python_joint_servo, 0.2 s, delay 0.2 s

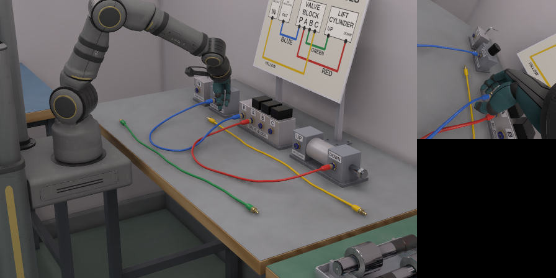R joints 45 17 31 107 34 42 -81, 498 -35 957, 1 -1 -100, 75 67 0, 28, tips 12 19 104, 20 59 106, 5 59 105. Torso joints 516. Base. Camera -462 -1636 1617, 46 80 -38, 87 -50 -1
arm.servo_j([0.781, 0.301, 0.544, 1.866, 0.586, 0.726, -1.407])
arm.gripper.move(0.028)
arm.move_thumb(0.012, 0.019, 0.104)
arm.move_index(0.020, 0.059, 0.106)
arm.move_middle(0.005, 0.059, 0.105)
torso.move(0.516)
base.move(0.000, 0.000, 0.000)

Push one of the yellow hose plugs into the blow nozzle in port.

arm.servo_j([0.558, 0.163, 0.394, 2.011, 0.395, 0.392, -0.676])
arm.move_thumb(0.013, 0.018, 0.104)
arm.move_middle(0.006, 0.059, 0.105)
